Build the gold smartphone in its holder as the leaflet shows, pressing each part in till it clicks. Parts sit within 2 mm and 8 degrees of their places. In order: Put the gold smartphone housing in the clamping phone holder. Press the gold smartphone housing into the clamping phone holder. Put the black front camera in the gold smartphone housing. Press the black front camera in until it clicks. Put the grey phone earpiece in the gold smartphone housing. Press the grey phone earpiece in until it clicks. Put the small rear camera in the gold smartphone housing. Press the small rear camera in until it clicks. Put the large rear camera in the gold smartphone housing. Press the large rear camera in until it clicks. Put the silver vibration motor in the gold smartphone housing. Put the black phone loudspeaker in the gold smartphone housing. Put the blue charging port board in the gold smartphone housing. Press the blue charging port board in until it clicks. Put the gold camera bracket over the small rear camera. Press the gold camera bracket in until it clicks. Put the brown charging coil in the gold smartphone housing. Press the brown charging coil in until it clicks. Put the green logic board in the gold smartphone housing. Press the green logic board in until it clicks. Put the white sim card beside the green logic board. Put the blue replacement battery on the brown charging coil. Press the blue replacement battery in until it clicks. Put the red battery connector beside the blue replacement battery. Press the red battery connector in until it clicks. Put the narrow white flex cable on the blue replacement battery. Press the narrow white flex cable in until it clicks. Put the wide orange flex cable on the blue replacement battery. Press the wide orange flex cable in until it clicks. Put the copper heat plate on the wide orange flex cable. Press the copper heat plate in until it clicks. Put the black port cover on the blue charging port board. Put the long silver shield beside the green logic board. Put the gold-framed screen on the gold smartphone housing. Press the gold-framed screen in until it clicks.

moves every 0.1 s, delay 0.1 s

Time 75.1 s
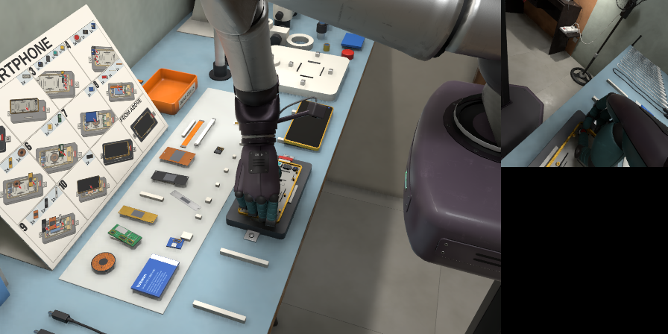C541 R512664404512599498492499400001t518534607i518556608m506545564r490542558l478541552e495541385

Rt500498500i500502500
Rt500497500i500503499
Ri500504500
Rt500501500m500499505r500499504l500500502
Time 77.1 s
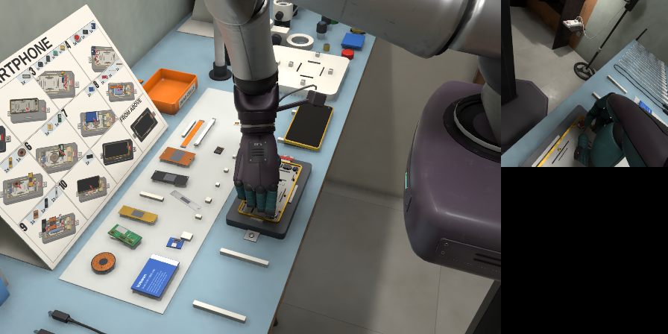C541 R512661408513599505492506400004t517533606i518561608m506543574r490540566l479539559e496538383

hold
hold
R496495510500501500500t500496500i500504499
R490492521500503500500
R481493536499506501500
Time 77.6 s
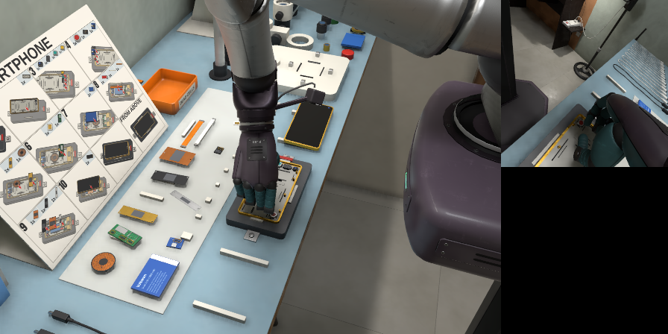C541 R510659411513599505491506401008t517530606i518564607m506543574r490540566l479539559e496537384

R475496547498508501500
R471499554498509501500
R470499556498509501500
R471500555498509501500
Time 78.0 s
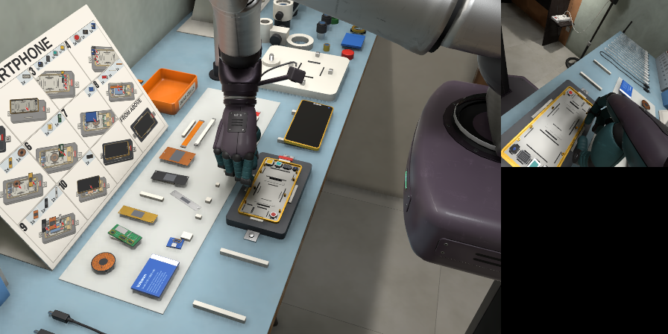C541 R500658429512599501480504402010t517529606i518565607m506543574r490540566l479539559e497543397

R471500555498510501500
R470501555498510501500
R471502553498509501500
R477506542498507501500
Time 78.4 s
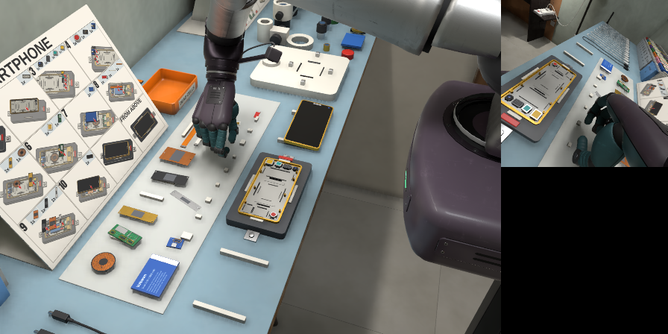C541 R488659449512599496469500405010t517529606i518565607m506543574r490540566l479539559e502553412

R484510529499505501500
R492508515500503501500
hold
hold
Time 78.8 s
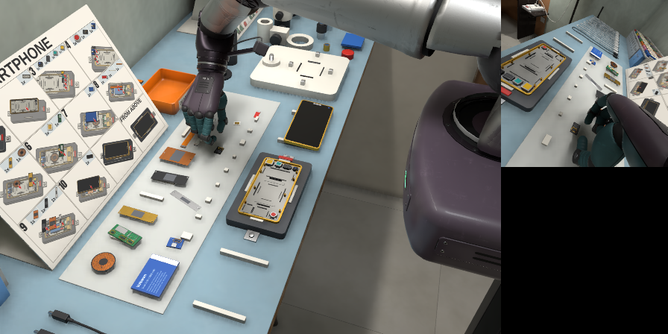C541 R484662457511599495464499407010t517529606i518565607m506543574r490540566l479539559e505560419

hold
R502508493500501501500
R504516488500502500500
R504519489
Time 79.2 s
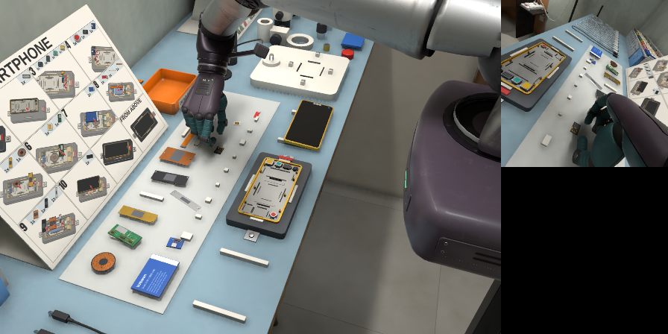C541 R485664455511599495463499407010t517529606i518565607m506543574r490540566l479539559e505560419

R502514494
R501508498
hold
R501500500
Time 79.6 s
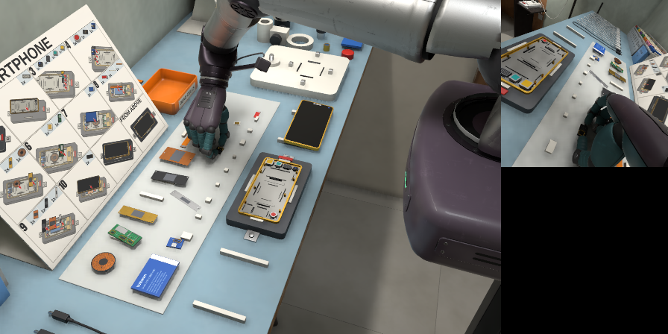C541 R485668454511599495463499407010t517529606i518565607m506543574r490540566l479539559e505563418

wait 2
Rt500505500i500496500
hold
Ri500496500
Rt500499500i500499500
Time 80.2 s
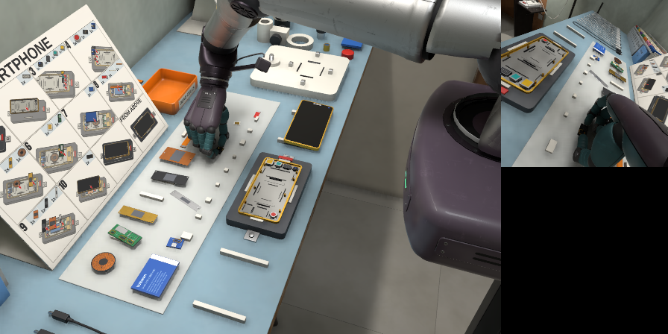C541 R485668454511599495463499407006t517532607i518563608m506543574r490540566l479539559e505563419

R501500499t500501498i500497498m500500499r500500498l500500499
Ri501496498m500500497r500500497l500500497
R501499499t501503498m500500497
R501496500m500500497r500500497l501501498
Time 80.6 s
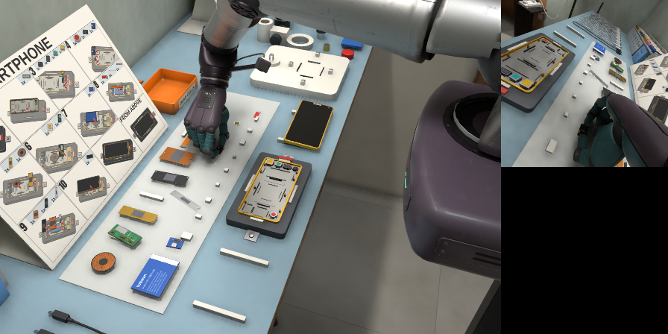C541 R485669454511599495463499407006t518531606i518562608m506543571r490540563l479539557e505563418

R501493500t500504499m500500497r500500497l501501498
R501489500m500500497l500501498
R501490499m500500497r500500497l500500498
hold
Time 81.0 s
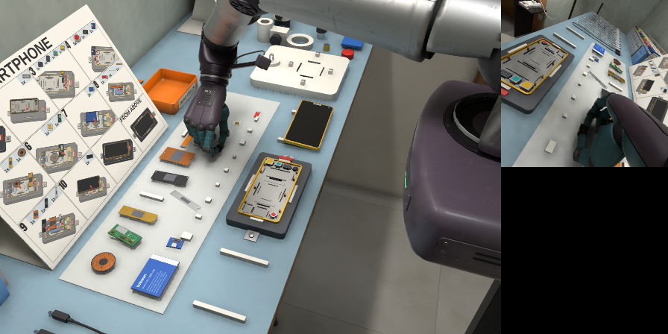C541 R485666454511599495463499407006t518531607i518562608m506543568r491540560l479541554e504560418

Rm500500497r499501498l500501498
hold
hold
R503490494m500501499r500501499
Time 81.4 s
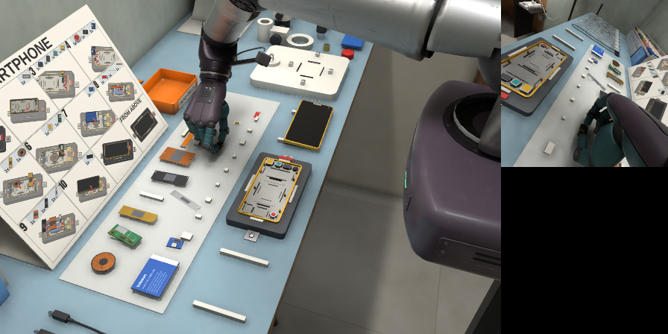C541 R485665454511599495463499407006t518531607i518562608m506543565r490541558l478542552e504560418

R505482486
R510480471500499500500
R514485458500498500500
R517491449500498500500
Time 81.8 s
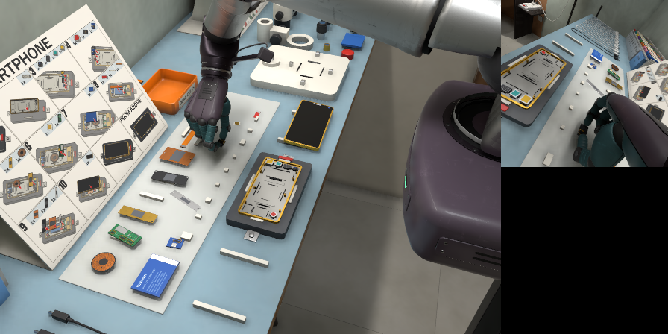C541 R488659445511599495464499407007t518531607i518562608m506544564r490542558l478542552e501551410

R518496446500498500500
R519499446500498500500
R520500447500498500500
R519501447499498500500
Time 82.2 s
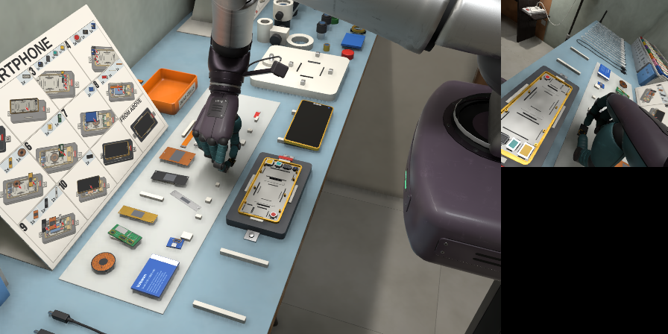C541 R495659426511599496466500406007t518531607i518562608m506544564r490542558l478542552e498542398

R519504449499498499500
R515507459500498500500
R511511471
R506512485
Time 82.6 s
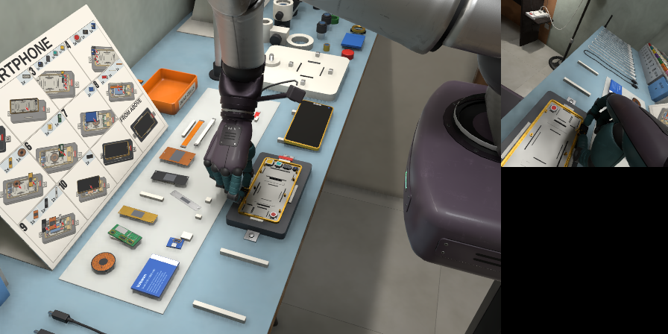C541 R500661410511599496468500405007t518531607i518562608m506544564r490542558l478542552e497539389

R503511494
R501507499
hold
hold
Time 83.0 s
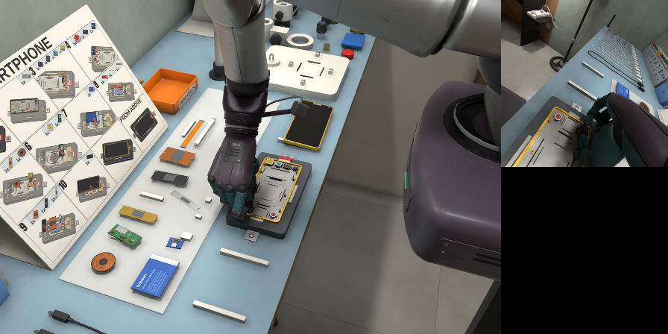C541 R501664408511599496468499405007t518531607i518562608m506544564r490542558l478542552e496541389

hold
Rt500503498i500497499
Rt500501500i500499500
Rt500499500i500501500
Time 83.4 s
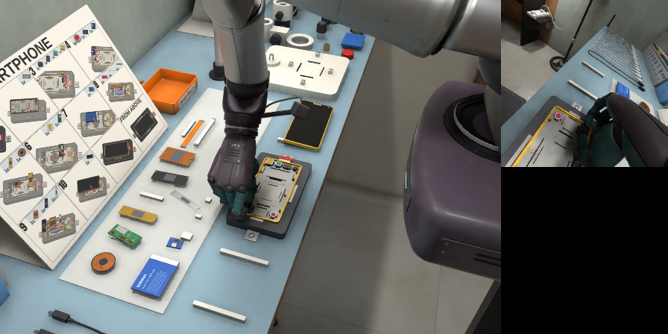C541 R501664408511599496468499405007t517531607i518562608m506544564r490542558l478542552e496541389

Rt500498500i500502500
Rt500498500
Rm500499504r500500502l500498502
R501499500i500501500m500500506r500500504l500498503
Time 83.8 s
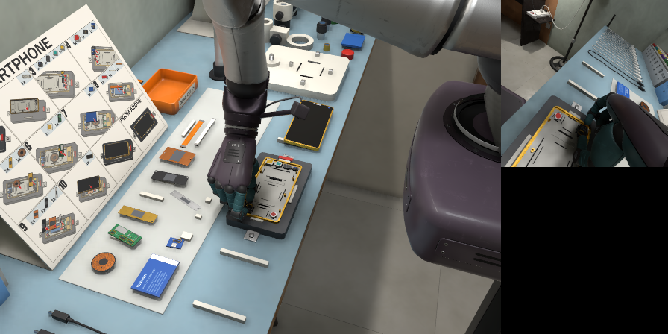C541 R500664408511599496468499405009t517530607i518564608m506544565r490542558l478541553e496541389

R501495500m500499507r500499503l500499502
R502492502m500500505r500500502l500500502
R505493510503500498500m500500504r500500502
R507498518506500497500r500500502l500500502
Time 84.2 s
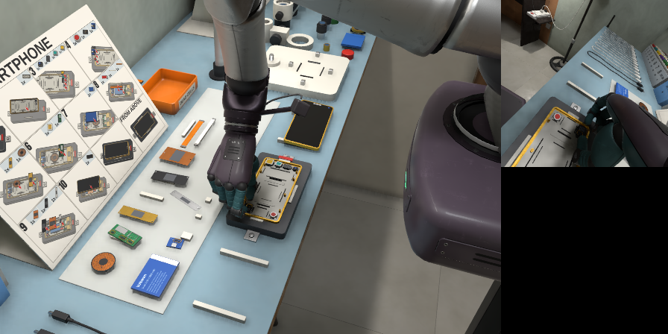C541 R501662410511599497468501405010t517529607i518565608m506543573r490542562l478540556e496540389

R506503515506499498500r500500502
R504506508r500500502l501500502
R502505502r500500502
R501504500l501500502
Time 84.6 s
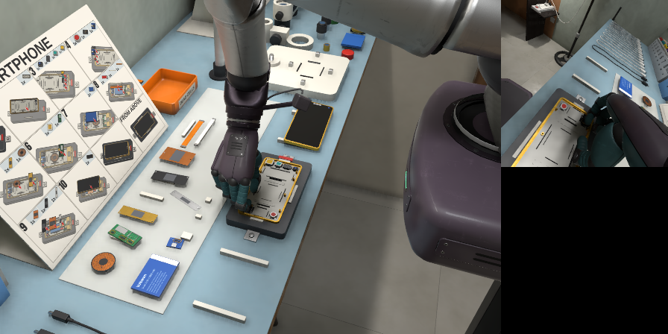C541 R502664414513599502469506405010t517529607i518565608m506544574r490541564l479540558e496541389

Rr500499501
R501500501r500499501l500499501
R501493501i499501501
R501487501
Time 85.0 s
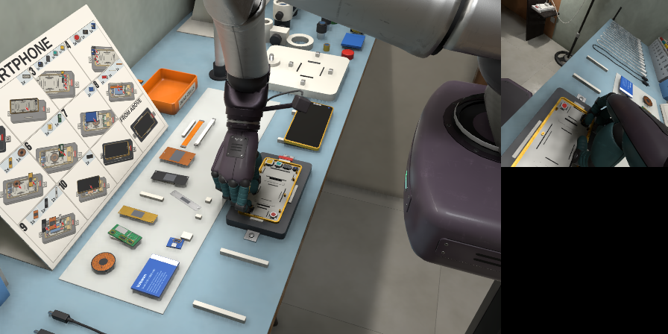C541 R502663414513599502469506405010t518529607i518565608m506544574r490540566l479539560e496541389

R501488500
hold
hold
hold
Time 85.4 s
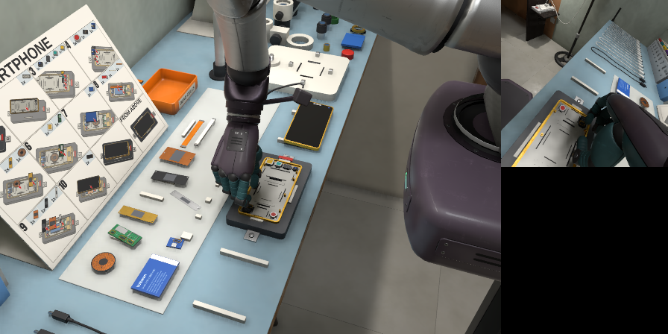C541 R502661414513599502469506405010t518529607i517565608m506544574r490540566l478539560e497538388

R496495496500507500500t500496500i500503500
R490492492499515500500
R483492487499526501500
R478496484498533501500
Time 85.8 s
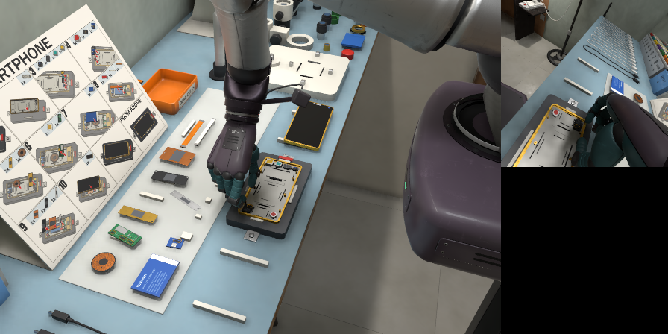C541 R499659411513599499453506412015t518526607i517568608m506544574r490540566l478539560e497535387

R475498482498537501500
R475499482499539501500
R475499482499539502500
R475499481499539502500e503488485
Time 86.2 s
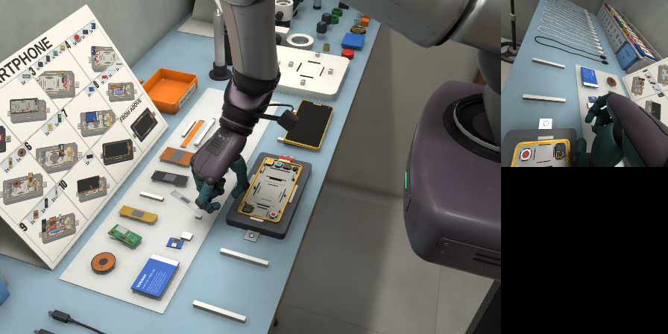C541 R489658404510599492418504444015t518525607i517568608m506544574r490540566l478539560e499530385

R475499481499539502500
R475500480500539502500
R475502480500539502500
R477505481500537502500
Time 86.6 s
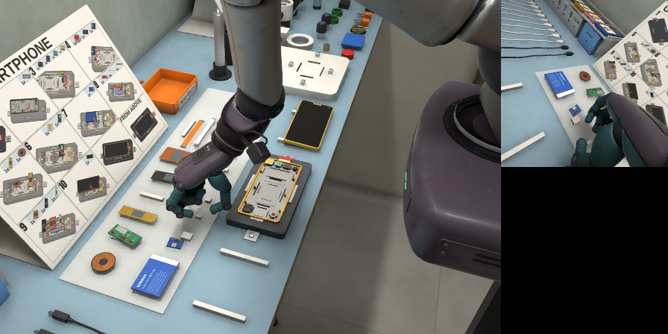C541 R478659396502599487400501496015t518525607i517568608m506544574r490540566l478539560e500526378

R482507484500531502500
R487508488501522502500e496508470
R493506494501512501500e497507479
hold
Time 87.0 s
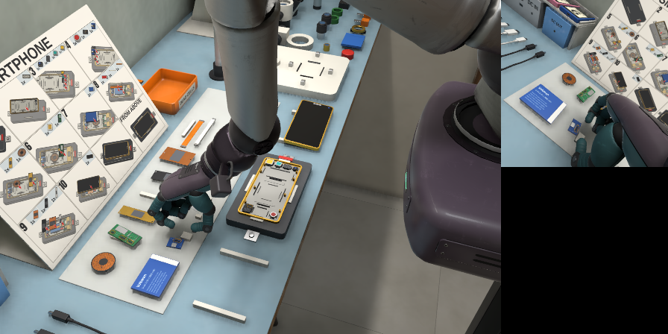C541 R473661392497599488402500521015t518525607i517568608m506544574r490540566l478539560e499528368

hold
hold
hold
R496508497
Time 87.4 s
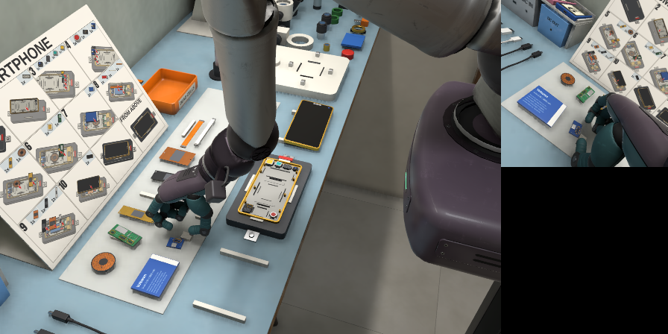C541 R473662392497599488402499522015t518525607i517568608m506544574r490540566l478539560e499528367

R491517495
R491520495
R496517498
R500510500
